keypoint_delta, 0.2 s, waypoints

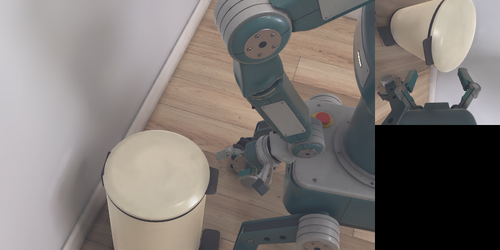R 134 976 690, -70 70 12, -69 -71 10, 70. Camera 1390, 3 77 64, 100 -4 0

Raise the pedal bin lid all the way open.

R488512499
